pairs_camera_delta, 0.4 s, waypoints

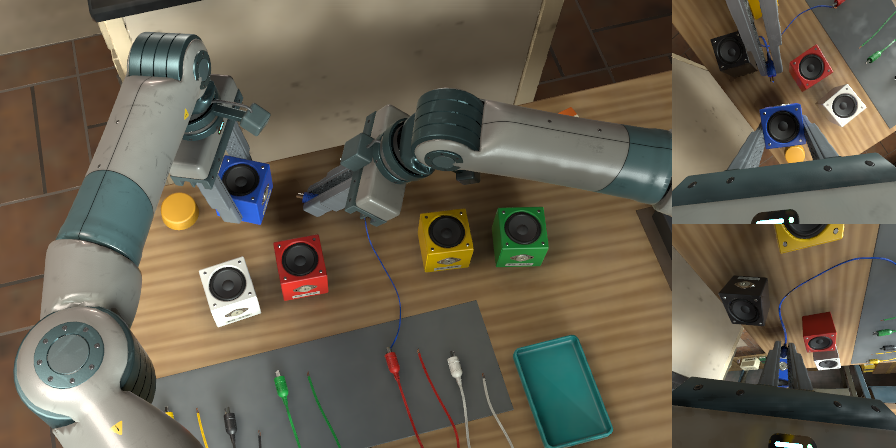R -23 -31 1148, -54 26 80, -21 88 -43, 13. L -126 -43 1166, 19 47 86, -24 88 -42, 60. Camera 1110, -2 -44 -90

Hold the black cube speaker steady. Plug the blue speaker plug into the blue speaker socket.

R: position x=-19 y=+8 z=+25 rotation rx=+0.1 ry=+0.0 rz=+0.0 grip=-13 | L: position x=+3 y=+20 z=+49 rotation rx=+0.1 ry=-0.3 rz=-1.8 grip=-11
